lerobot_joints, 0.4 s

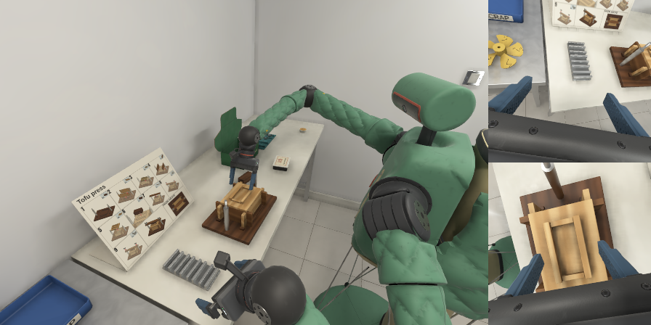R joints 103 22 -99 111 -76 61 -11, 626 164 151, -5 36 -93, 99 13 0, 84. L joints -41 47 81 139 -87 84 3, 376 612 232, 73 -16 -66, -15 -99 8, 110. Torso joints 547. Base. Camera 139 871 753, 48 -72 -50, -83 -55 0
{"right_j1.pos": 103.4, "right_j2.pos": 21.6, "right_j3.pos": -98.8, "right_j4.pos": 111.0, "right_j5.pos": -76.0, "right_j6.pos": 61.1, "right_j7.pos": -11.2, "right_grip.pos": 76, "left_j1.pos": -40.8, "left_j2.pos": 47.1, "left_j3.pos": 81.0, "left_j4.pos": 139.4, "left_j5.pos": -87.5, "left_j6.pos": 84.4, "left_j7.pos": 3.2, "left_grip.pos": 100, "t1.pos": 547.0, "forward.pos": 0.0, "left.pos": 0.0, "turn_left.pos": 0.0}

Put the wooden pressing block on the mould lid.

{"right_j1.pos": 102.6, "right_j2.pos": 24.8, "right_j3.pos": -99.1, "right_j4.pos": 106.1, "right_j5.pos": -74.8, "right_j6.pos": 63.5, "right_j7.pos": -15.9, "right_grip.pos": 54, "left_j1.pos": -40.8, "left_j2.pos": 47.1, "left_j3.pos": 81.0, "left_j4.pos": 139.4, "left_j5.pos": -87.5, "left_j6.pos": 84.4, "left_j7.pos": 3.2, "left_grip.pos": 100, "t1.pos": 546.8, "forward.pos": 0.0, "left.pos": 0.0, "turn_left.pos": 0.0}
